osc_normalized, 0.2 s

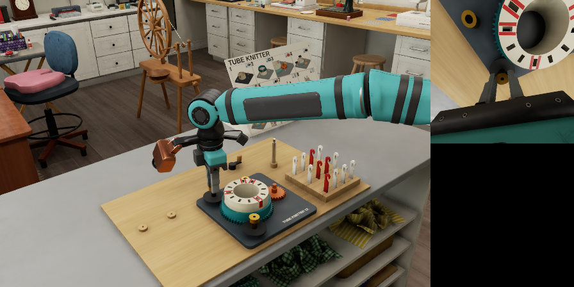R 644 302 73, 0 0 -100, -94 33 0, 24. Camera -82 839 674, 71 -54 -46, -63 -78 -5

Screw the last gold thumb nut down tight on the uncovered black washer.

[-0.002, -0.001, -0.001, 0.000, 0.002, -0.652, 0.66]
